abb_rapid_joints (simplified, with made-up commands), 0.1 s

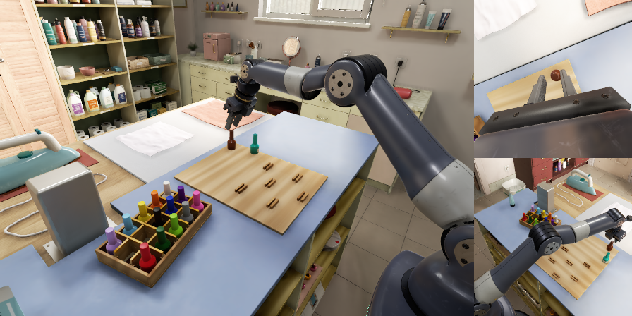R joints 16 63 30 6 64 -13, 771 -183 110, 40 -3 -91, -8 -100 -1, 30. Torso joints 530. Base. Camera 205 499 492, 53 -68 -51, -78 -63 2
MoveAbsJ [16.0,62.6,29.7,5.6,64.3,-12.8], v10, fine, tool0;
g_MoveTo 30.3;
Set_torso [529.7];
Set_base [0.0,0.0,0.0];

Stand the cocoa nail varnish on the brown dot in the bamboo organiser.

MoveAbsJ [16.0,63.6,30.5,5.7,62.6,-13.0], v80, fine, tool0;
Set_base [0.0,0.2,0.0];
